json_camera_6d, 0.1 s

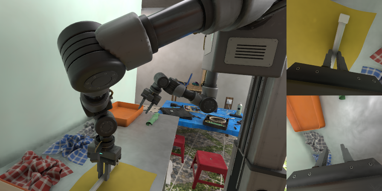R 1 84 930, -48 82 30, 84 53 -10, 40. L -145 294 565, -8 97 22, -94 -14 30, 16. Base. Camera 452, 8 -97 -21
{"right": {"position": [0.001, 0.084, 0.930], "rotation": [0.242, -0.203, 0.949, 0.843, 0.528, -0.102], "gripper": 0.040}, "left": {"position": [-0.145, 0.294, 0.565], "rotation": [-0.320, 0.183, -0.930, -0.944, -0.144, 0.297], "gripper": 0.016}, "base": [0.000, 0.000, 0.000]}

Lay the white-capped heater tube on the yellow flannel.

{"right": {"position": [0.001, 0.084, 0.930], "rotation": [0.242, -0.203, 0.949, 0.843, 0.527, -0.102], "gripper": 0.040}, "left": {"position": [-0.146, 0.302, 0.567], "rotation": [-0.320, 0.182, -0.930, -0.944, -0.146, 0.296], "gripper": 0.014}, "base": [0.000, 0.000, 0.000]}
